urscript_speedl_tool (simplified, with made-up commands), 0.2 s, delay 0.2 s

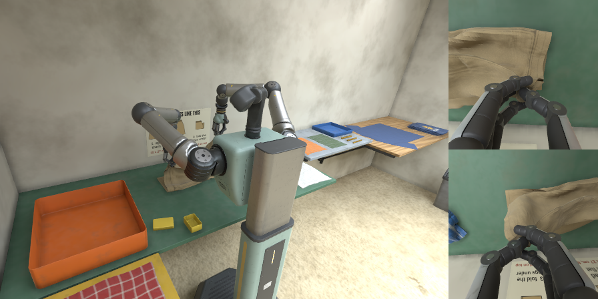R 6 568 1474, -1 100 1, -84 0 -55, 0, tips 0 0 141, 23 -6 142, 0 15 149, -23 -6 141. L -276 703 1290, -1 100 0, -84 -1 -54, 0, tips 0 1 142, 23 6 141, 0 -15 149, -23 5 142. Base. Camera 830, 3 42 91, 100 -7 0

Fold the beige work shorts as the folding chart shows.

right: speedl(in_tool([0.000, 0.000, 0.000, 0.00, 0.00, 0.00]), a=5)
right: rq_move(255)
right: set_thumb([0.000, 0.000, 0.000])
right: set_index([0.000, 0.000, 0.000])
right: set_middle([0.000, 0.000, 0.000])
right: set_ring([0.000, 0.000, 0.000])
left: speedl(in_tool([0.000, 0.000, 0.000, 0.00, 0.00, 0.00]), a=5)
left: rq_move(255)
left: set_thumb([0.000, 0.000, 0.000])
left: set_index([0.000, 0.000, 0.000])
left: set_middle([0.000, 0.000, 0.000])
left: set_ring([0.000, 0.000, 0.000])
set_base([0.002, 0.000, 0.00])
